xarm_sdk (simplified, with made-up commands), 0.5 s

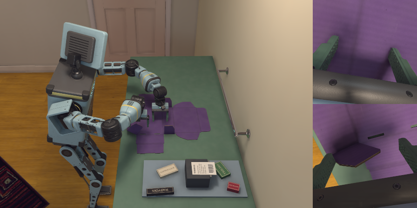R 413 -127 88, -1 7 -100, 100 -2 -1, 106. L 552 0 17, 0 -23 -97, -100 -1 0, 83. Base. Camera 543 -1541 1435, -1 77 -64, 100 0 -1
right.set_servo_cartesian([413.3, -126.6, 87.8, -179.5, -4.0, 88.9])
right.set_gripper_position(816)
left.set_servo_cartesian([552.5, 0.0, 17.3, -180.0, -13.6, -89.5])
left.set_gripper_position(643)
base.move(0.0, 0.0, 0.0)

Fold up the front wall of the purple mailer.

right.set_servo_cartesian([345.6, -77.4, 58.2, -189.9, -7.5, 88.7])
right.set_gripper_position(648)
left.set_servo_cartesian([549.7, -0.1, 3.5, -180.5, -13.2, -90.3])
left.set_gripper_position(649)
base.move(0.0, -0.2, 0.0)
